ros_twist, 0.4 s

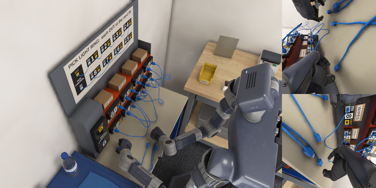R 413 -67 42, -1 -70 -71, 100 -2 1, 22, tips 15 21 124, 15 73 125, 6 43 74, -10 40 66, -22 39 59. L 592 132 40, 71 -3 -71, 5 100 0, 21, tips 15 -22 124, 15 -72 125, 7 -44 74, -10 -40 66, -21 -39 60. Base. Camera 194 637 1280, 30 -58 -76, -89 -46 1

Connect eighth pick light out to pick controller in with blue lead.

right_twist: {linear: {x: -0.001, y: 0.002, z: -0.005}, angular: {x: -0.01, y: 0.00, z: -0.03}}
right_gripper: {position: 0.022}
right_thumb: {thumb_x: 0.000, thumb_y: 0.000, thumb_z: 0.000}
right_index: {index_x: 0.000, index_y: 0.000, index_z: 0.000}
right_middle: {middle_x: 0.000, middle_y: 0.000, middle_z: 0.000}
right_ring: {ring_x: 0.000, ring_y: 0.000, ring_z: 0.000}
right_little: {little_x: 0.000, little_y: 0.000, little_z: 0.000}
left_twist: {linear: {x: 0.000, y: 0.000, z: 0.000}, angular: {x: 0.00, y: 0.00, z: 0.00}}
left_gripper: {position: 0.021}
left_thumb: {thumb_x: 0.000, thumb_y: 0.000, thumb_z: 0.000}
left_index: {index_x: 0.000, index_y: 0.000, index_z: 0.000}
left_middle: {middle_x: 0.000, middle_y: 0.000, middle_z: 0.000}
left_ring: {ring_x: 0.000, ring_y: 0.000, ring_z: 0.000}
left_little: {little_x: 0.000, little_y: 0.000, little_z: 0.000}
cmd_vel: {linear: {x: 0.000, y: 0.000}, angular: {z: 0.000}}
